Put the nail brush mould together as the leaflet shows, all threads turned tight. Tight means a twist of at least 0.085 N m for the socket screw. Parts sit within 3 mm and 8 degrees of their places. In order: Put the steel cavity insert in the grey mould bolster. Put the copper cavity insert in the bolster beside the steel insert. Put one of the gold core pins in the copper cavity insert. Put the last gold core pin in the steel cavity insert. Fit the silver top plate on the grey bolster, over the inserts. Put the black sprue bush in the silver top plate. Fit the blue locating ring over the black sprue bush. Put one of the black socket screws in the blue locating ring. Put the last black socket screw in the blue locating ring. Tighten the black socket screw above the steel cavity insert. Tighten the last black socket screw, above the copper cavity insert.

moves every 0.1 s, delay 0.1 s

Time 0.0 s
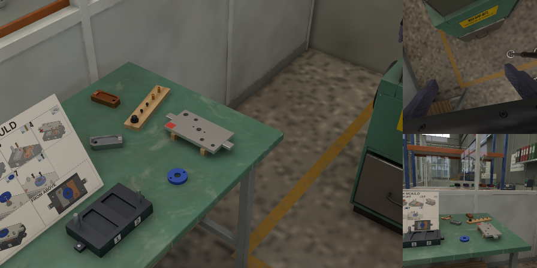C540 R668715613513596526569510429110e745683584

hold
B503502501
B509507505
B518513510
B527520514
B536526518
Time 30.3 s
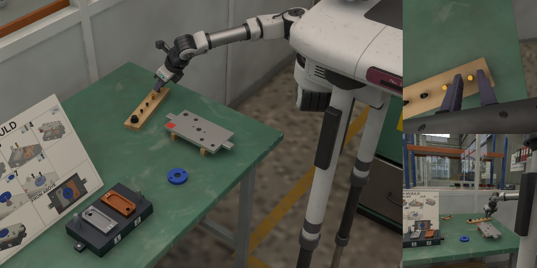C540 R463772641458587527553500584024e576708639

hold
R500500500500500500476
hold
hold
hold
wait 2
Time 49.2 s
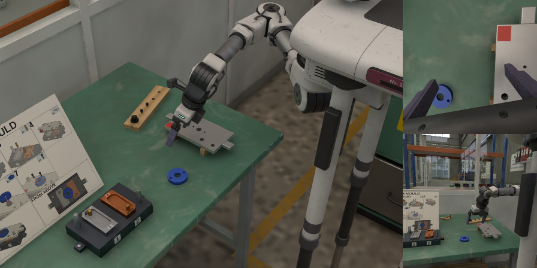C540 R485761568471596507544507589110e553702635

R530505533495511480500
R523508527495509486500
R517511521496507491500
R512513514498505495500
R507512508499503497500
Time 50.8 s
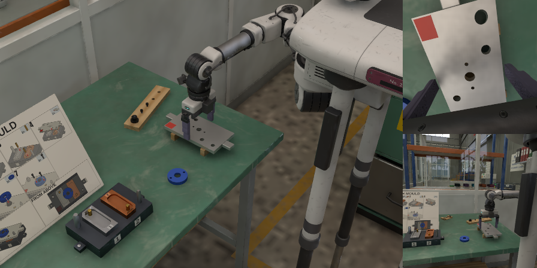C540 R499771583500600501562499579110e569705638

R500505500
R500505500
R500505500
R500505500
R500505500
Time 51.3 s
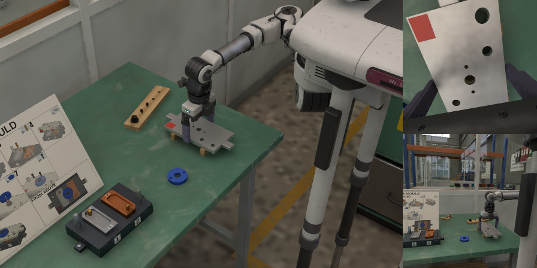C540 R499773583500600501562499579110e569706638

R500504500
hold
R500501500
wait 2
R500500500500500500460
R500500500500500500460
R500500500500500500460
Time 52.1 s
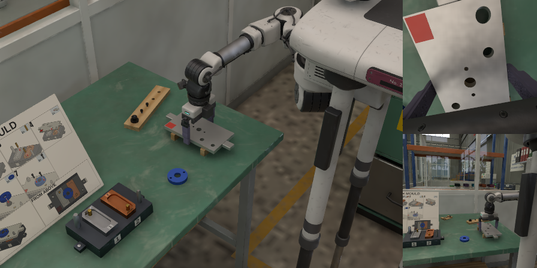C540 R499775583500600501562499579110e569706638

hold
R500500500500500500490
R500500500500500500490
R500500500499500500490
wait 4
R500492500
R500483499
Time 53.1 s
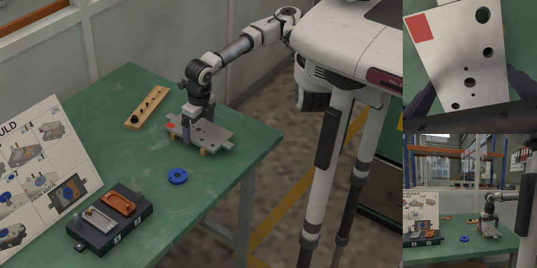C540 R498775583500600501562499579108e569707638

R498473496500498501500
R495467491501496501500
R489470482500491500500
R483478473500487500500
R477487462500482500500
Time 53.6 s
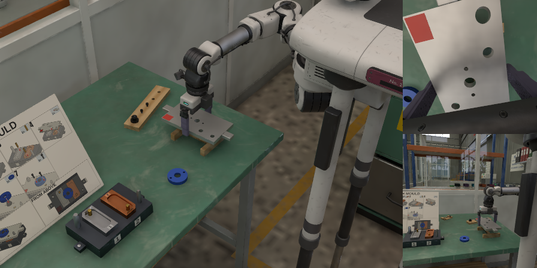C540 R496763579500600500556500583108e565700638

R472492454500479500500
R468494451500476501500e439500478
R466494451500475501500e441504475
R464494452500475501500e443501469
R462494453500475501500
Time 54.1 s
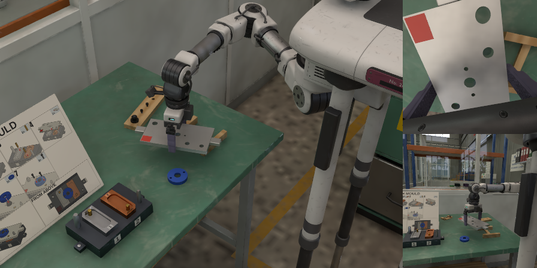C540 R479759554500600500514500599108e529699624

R460495454500475501500
R459494456500476501500
R457494458500476501500
R455493460499475501500
R453493461499475501500
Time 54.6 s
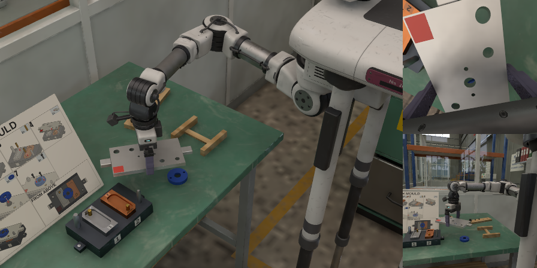C540 R460757532500600500473500596108e509699607

R453494463500475501500
R453494466500476501500
R455494470500478502500
R461497476500482502500
R468500481500486501500
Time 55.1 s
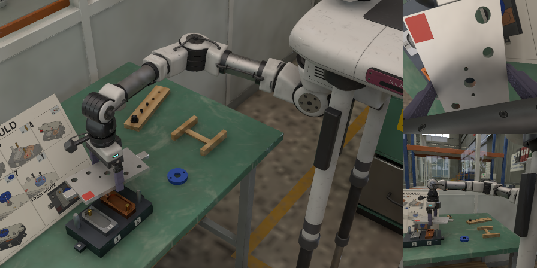C540 R433756511499600499430500572108e492700577

R479505489500491501500
R488507495500495501500
R495504500
hold
hold
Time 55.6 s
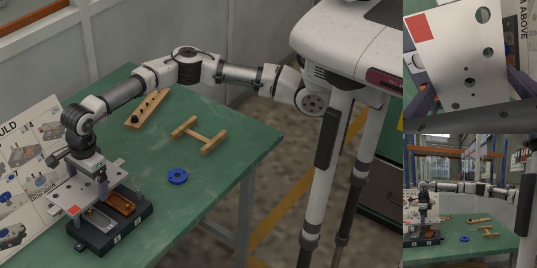C540 R425759506499600499422500562108e490702570

R500498501
R501498500
R506498496
R512497491
R519497486
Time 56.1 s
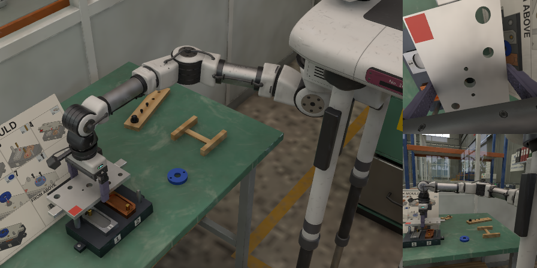C540 R428759504499600499422500563108e490702571

R523497483
R523498483
R520498484
R515500489
R509501493
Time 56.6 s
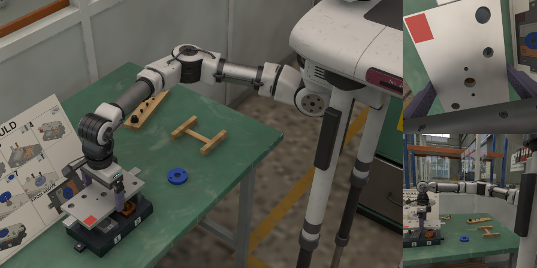C540 R438759496499600499422500563108e490701571

R504500498
hold
R500497500501500500500
hold
hold
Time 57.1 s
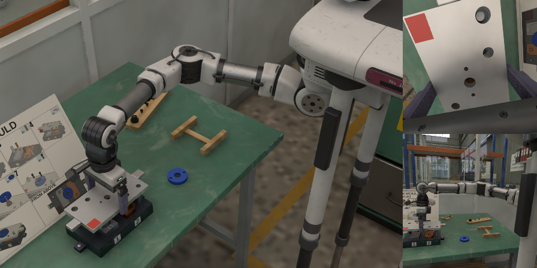C540 R439760496499600500422499563108e490701571

hold
R501500501
R501502500
R501503500
R500503500
R500503500
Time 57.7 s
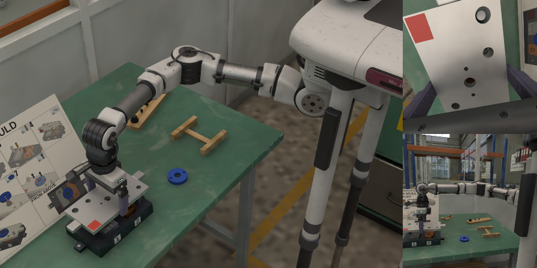C540 R439761496499600500422499563108e490702571

R500502500
R501503500
R501504500e501508503
R501504500e500508501
R501503500500500499500e500503500
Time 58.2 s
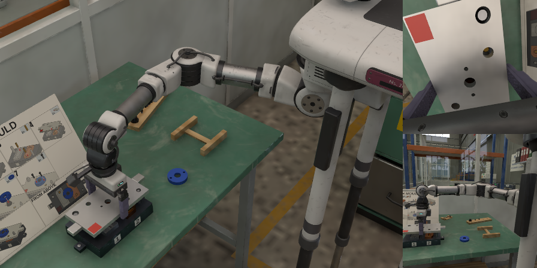C540 R439764496498600500422499562108e490704571

R501503500
R501503501
R501503501
R501503501
R501503500
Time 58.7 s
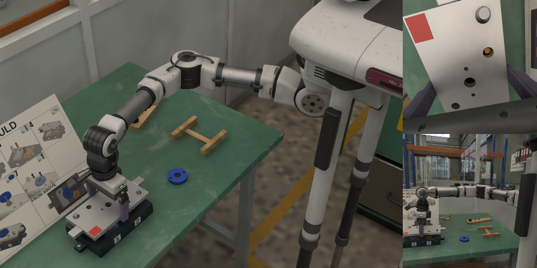C540 R439767496499600500422500562108e490706571

R501503501
R501503501
R501503501
hold
hold
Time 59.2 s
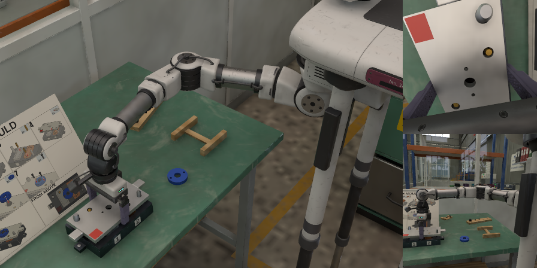C540 R439769496500600500422500562108e490707571

hold
R501499500
R501500501500500501510
hold
R501498501
R501490501
R500481500
R501474502
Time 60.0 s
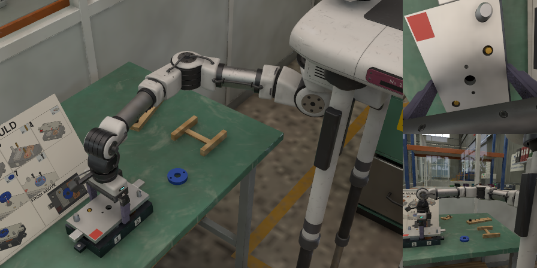C540 R440768496499600500422500562110e490706571

R502470506500500500460
R505476516500501500460
R509484528500501499460
R512493542
R514498552500501500460
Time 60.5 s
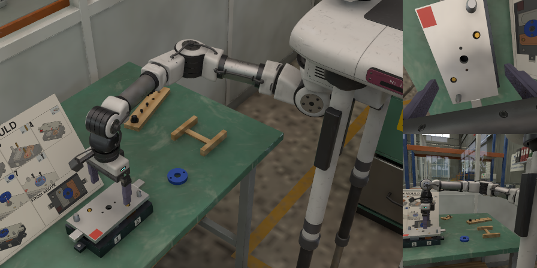C540 R442755502499600500422499563109e492700578

R515500559500501500460
R514500562501501499460
R511501564501501499463
R508501564e533506543
R506500565500501499500e533506538
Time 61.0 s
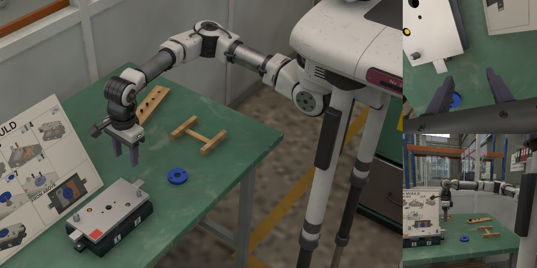C540 R449755537499600500423499564039e510700608

R504500565
R501500565501501499500
R498500565501502500500
R495500564
R493500563
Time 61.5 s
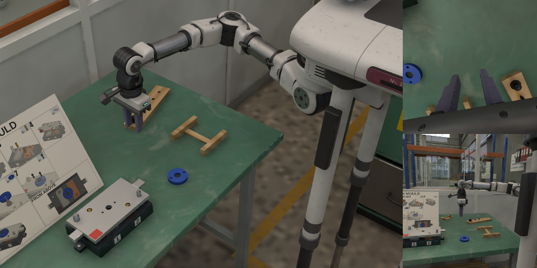C540 R450755568500600500425500566033e524701621

R492503558500501500500
R492507550
R494516536501501500500
R496523524
R498523513
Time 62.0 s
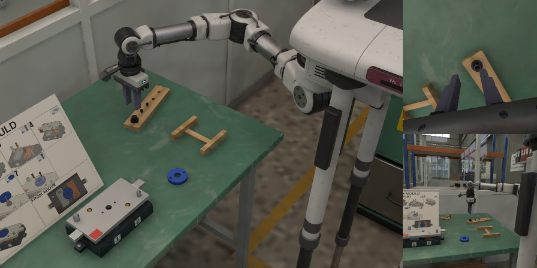C540 R446758596500600499426500567033e532703626

R499518505
R500510500
hold
R500500500
hold
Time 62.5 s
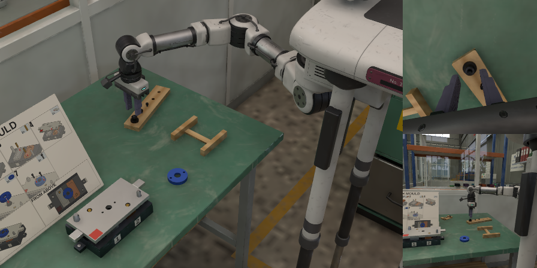C540 R446766600500600500426500567033e532707627

R500501500
R500506500500500499500
R500512500
R500515500
R500514500
R500511500
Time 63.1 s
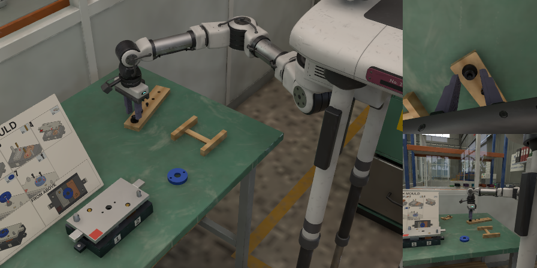C540 R446771600501600500426500567033e532708626

R500508500
R501505500
hold
hold
R499500500500500500467
hold
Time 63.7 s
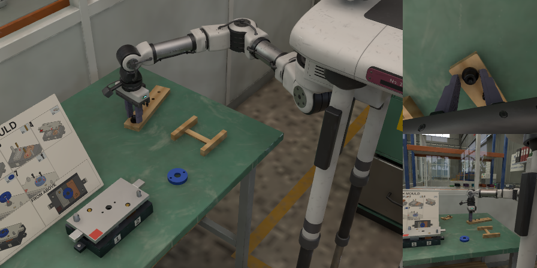C540 R446774600501600500426500567033e532710627

R500500500
hold
hold
hold
hold
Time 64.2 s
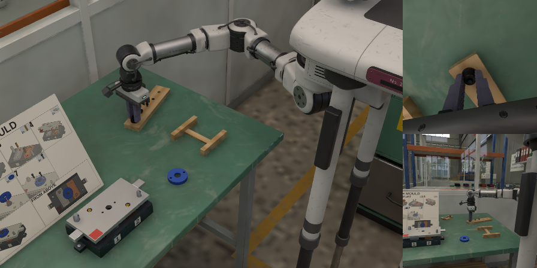C540 R446774600501600500426501567018e532710626

hold
R500492500
R500483500
R500478498
R500478495
R499481486
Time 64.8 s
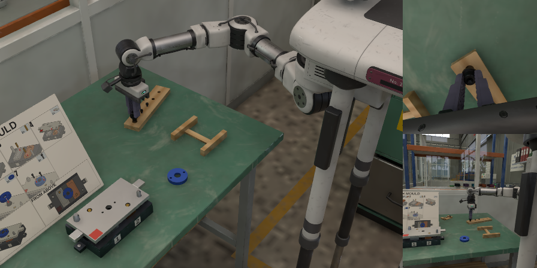C540 R446768599501600500426500567018e532707626

R498486475e490497494
R497491462
R497494453
R497495446
R496495441
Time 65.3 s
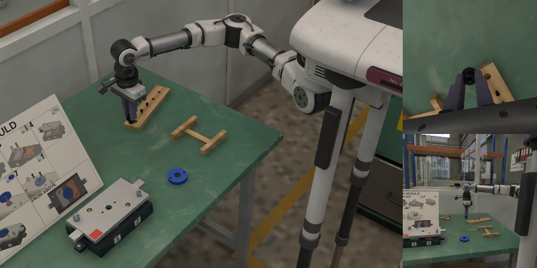C540 R445761581501600500426500567018e523704621

R496494439
R496494439
R496494439500500501500
R496494439
R496494439
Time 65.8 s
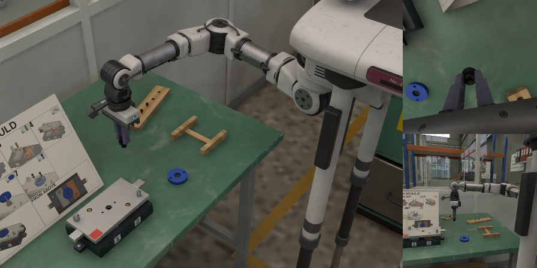C540 R443758552500600501426500567018e511702610

R496494439
R496494439
R496494440
R496494442
R496495445
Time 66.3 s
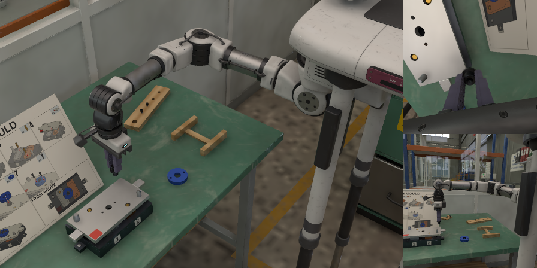C540 R441755519500600501426499567018e497700589

R497498453499500501500
R498501463
R498506476
R499509487
R500507495
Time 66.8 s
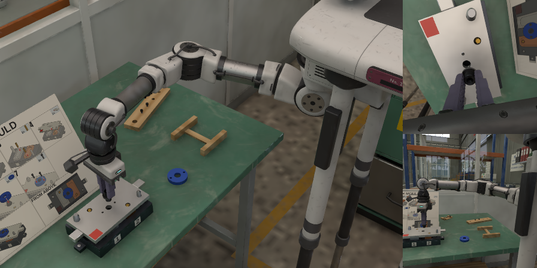C540 R439755497500600501426499567018e490699571

hold
hold
hold
R500501500
R500503501e499504499
R500505501e499505499
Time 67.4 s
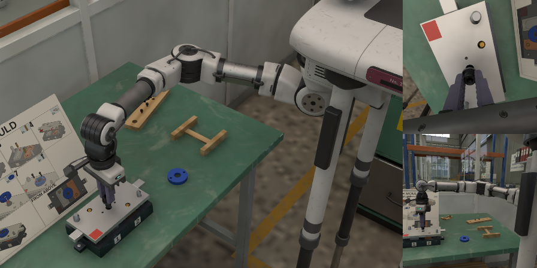C540 R439757496499600501426499567018e490700570

R500505500e499505499
R500504500501500500500
R500505500
R500506500
R500505500
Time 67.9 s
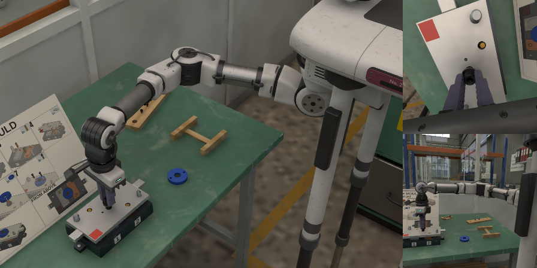C540 R439760496500600502426499567018e490702570

R500506500
R500508500
R500508500
R500510500
R500511501
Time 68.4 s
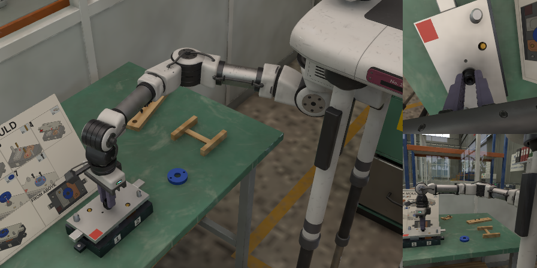C540 R439761496499600502426498567018e490703570

R500512501
R500513501
R500513500
R500512500
hold
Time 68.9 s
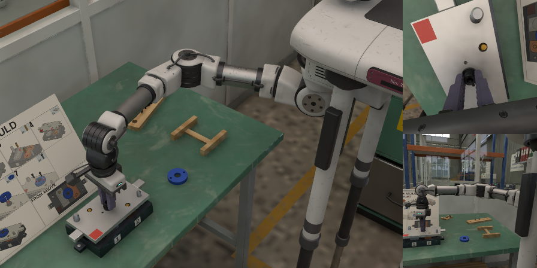C540 R439764496499600501426498567018e490704570

R500510501
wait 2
R500511501
R500513501
R500514501
R500515501
hold
R500515501
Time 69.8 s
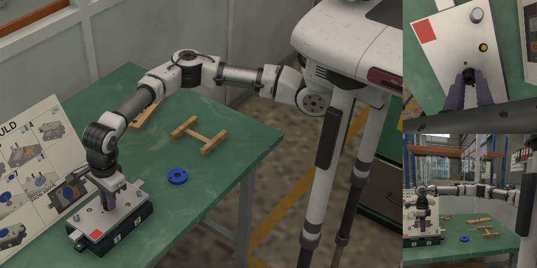C540 R439764496499600501426499567018e490705570

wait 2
R500511501
R500507501
R500504501
R501501500500500499510
R501500500
hold
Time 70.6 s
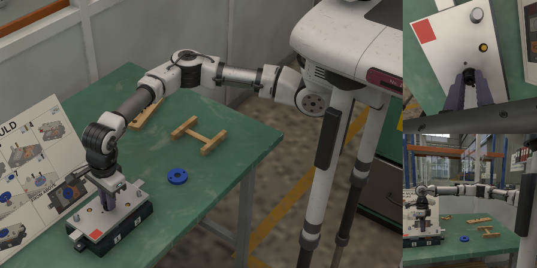C540 R439764496500600501426499567018e490705570

hold
R500498500
R499491500
R500483500
R501477501500500501500
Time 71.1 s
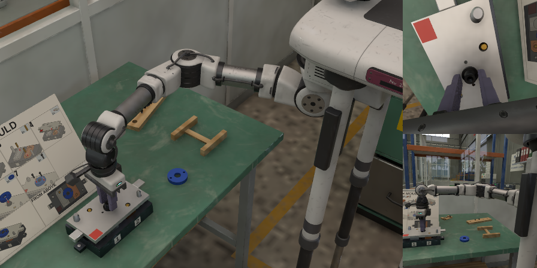C540 R439762496500600501426499567028e490704570

R503476503500500501540
R508483508498499502540
R515493515497497503540
R522501523495496504540
R528506529493495505534
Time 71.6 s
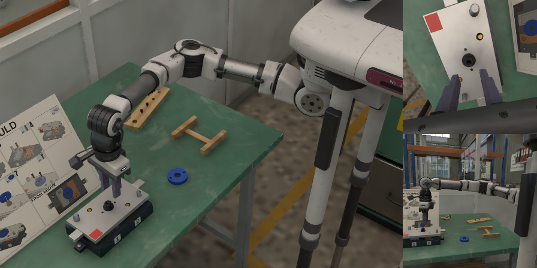C540 R444753500496600498424498565048e494699582

R534509535491494506500
R538509539490493506500e538521563
R540509541490493506500
R540509541490493506500
R541509541490493506500
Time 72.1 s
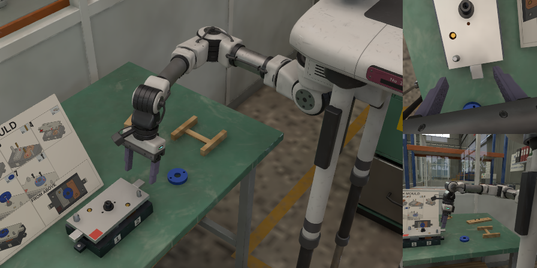C540 R463757520485597479417499556074e516710615

R540509540490493505500
R536512535490494504500
R531516530492495504500e564533526
R522522522494496503500
R514526514496497501500
